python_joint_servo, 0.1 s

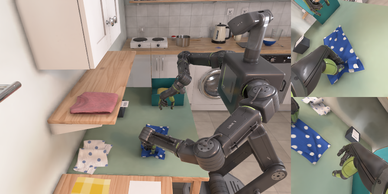R joints 73 50 -93 135 33 -86 90, 397 -146 935, 1 0 -100, 100 -3 1, 35, tips 12 8 124, 21 75 126, 5 40 110, -10 39 106, -21 41 97. L joints 66 39 -87 80 108 -55 -67, 474 122 836, 0 1 -100, 8 100 1, 0, tips 16 -38 125, 22 -51 126, 2 -50 125, -12 -47 121, -27 -49 109. Torso joints 459. Base. Camera 463 883 1625, 5 -86 -51, -100 -4 -3
right.servo_j([1.272, 0.868, -1.615, 2.360, 0.584, -1.507, 1.571])
right.gripper.move(0.035)
right.move_thumb(0.012, 0.008, 0.124)
right.move_index(0.021, 0.075, 0.126)
right.move_middle(0.005, 0.040, 0.110)
right.move_ring(-0.010, 0.039, 0.106)
right.move_little(-0.021, 0.041, 0.097)
left.servo_j([1.158, 0.676, -1.526, 1.402, 1.884, -0.968, -1.161])
left.gripper.move(0.000)
left.move_thumb(0.016, -0.038, 0.125)
left.move_index(0.022, -0.051, 0.126)
left.move_middle(0.002, -0.050, 0.125)
left.move_ring(-0.012, -0.047, 0.121)
left.move_little(-0.027, -0.049, 0.109)
torso.move(0.459)
base.move(0.000, 0.000, 0.000)

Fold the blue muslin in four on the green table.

right.servo_j([1.272, 0.868, -1.614, 2.359, 0.585, -1.507, 1.570])
right.move_middle(0.005, 0.039, 0.110)
right.move_ring(-0.010, 0.039, 0.107)
left.servo_j([1.152, 0.673, -1.529, 1.400, 1.880, -0.963, -1.161])
left.move_thumb(0.020, -0.077, 0.102)
left.move_index(0.018, -0.028, 0.115)
left.move_middle(0.005, -0.041, 0.119)
left.move_ring(-0.012, -0.047, 0.122)
left.move_little(-0.028, -0.049, 0.109)
